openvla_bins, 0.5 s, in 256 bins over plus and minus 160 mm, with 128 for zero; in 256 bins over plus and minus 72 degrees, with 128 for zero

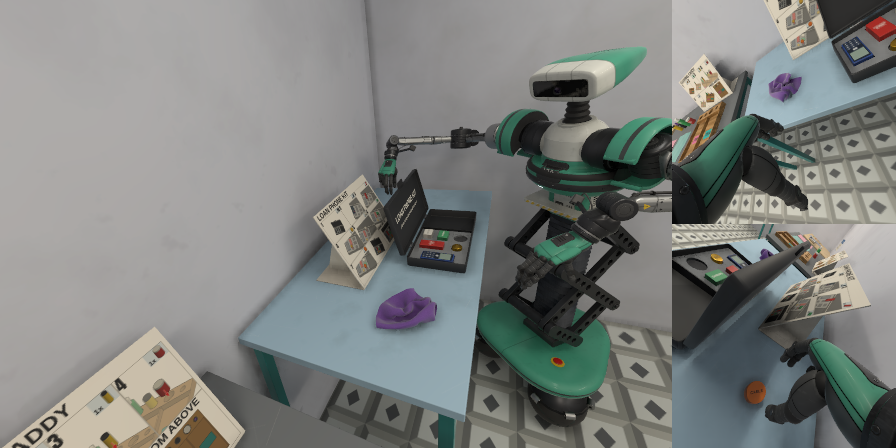R 270 -171 1470, 16 88 44, -44 46 -77, 69, tips 15 5 124, 24 88 125, 6 89 125, -10 41 66, -21 39 60. L 527 136 769, 15 89 43, 98 -8 -17, 96, tips 15 12 123, 21 -106 124, 4 -106 125, -13 -107 122, -28 -104 102. Base. Camera 669, -15 -89 -44

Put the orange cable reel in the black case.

131 155 145 128 128 128 183 128 128 128 128 128 128 128 128 128 128 128 128 128 128 128 128 128 128 128 128 128 255 128 128 128 128 128 128 128 128 128 128 128 128 128 128 128 128 128 128
